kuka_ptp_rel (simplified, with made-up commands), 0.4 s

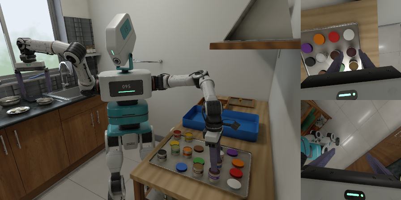R joints 136 -4 65 107 38 97 64, 138 -506 359, 0 0 -100, 0 -100 0, 128. L joints 107 36 -122 61 -74 76 -110, 608 358 89, 8 9 -99, 77 -64 0, 62. Torso joints 332. Base. Camera 1208 -12 614, -94 14 -32, 16 99 -3

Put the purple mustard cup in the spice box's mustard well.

L: PTP_REL {A1 -3.67, A2 -0.25, A3 -0.18, A4 0.20, A5 -1.27, A6 -3.63, A7 1.11}
